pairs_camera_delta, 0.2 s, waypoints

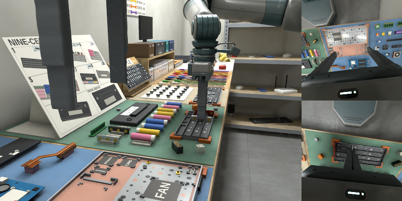R 157 44 801, 1 97 26, -32 25 -91, 2. L -67 -21 323, 1 97 26, -28 25 -93, 128. Base. Camera 277, -1 -97 -26

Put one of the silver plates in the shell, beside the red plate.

R: position x=+0 y=+1 z=+0 rotation rx=+0.0 ry=+0.0 rz=-0.1 grip=+14 | L: position x=+0 y=+0 z=+0 | base forward=+0 left=+0 turn_left=+0.0
